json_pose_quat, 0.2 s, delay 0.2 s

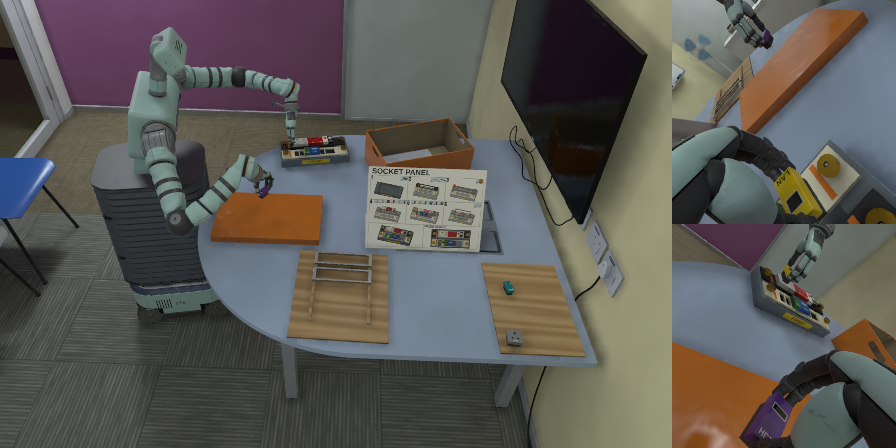R 442 -304 131, 0 0 -100, 65 76 0, 38, tips 13 14 104, 20 64 105, 6 64 106. L 578 61 109, 4 0 -100, 3 100 0, 38, tips 13 -14 104, 20 -65 105, 6 -64 105. Base. Camera 460 -1884 1419, 12 72 -68, 99 -15 2
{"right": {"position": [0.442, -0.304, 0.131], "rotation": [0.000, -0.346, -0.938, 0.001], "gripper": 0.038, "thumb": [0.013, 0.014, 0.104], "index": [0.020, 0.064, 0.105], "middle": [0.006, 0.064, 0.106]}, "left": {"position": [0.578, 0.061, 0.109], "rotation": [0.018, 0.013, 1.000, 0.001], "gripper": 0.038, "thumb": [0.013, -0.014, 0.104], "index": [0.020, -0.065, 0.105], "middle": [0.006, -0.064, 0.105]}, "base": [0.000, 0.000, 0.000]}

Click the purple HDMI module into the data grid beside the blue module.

{"right": {"position": [0.442, -0.304, 0.130], "rotation": [0.000, -0.346, -0.938, 0.000], "gripper": 0.023, "thumb": [0.017, 0.052, 0.090], "index": [0.018, 0.044, 0.100], "middle": [0.005, 0.044, 0.099]}, "left": {"position": [0.616, 0.030, 0.095], "rotation": [0.031, -0.003, 1.000, 0.002], "gripper": 0.023, "thumb": [0.016, -0.051, 0.090], "index": [0.018, -0.045, 0.101], "middle": [0.004, -0.045, 0.098]}}
